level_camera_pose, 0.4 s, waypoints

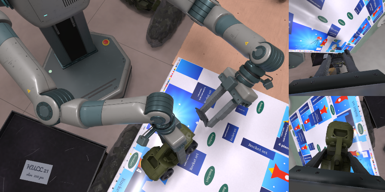R 99 862 145, 23 94 -27, -55 35 76, 89. L 208 793 242, -53 71 -46, 25 -40 -88, 51. Camera 1037, 0 93 37, 100 0 0
R525716286523594473445535576089 L552698311447571454525460412051

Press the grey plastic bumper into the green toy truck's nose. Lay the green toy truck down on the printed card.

R525713286522594474459533585079 L550697305448568449541467415041
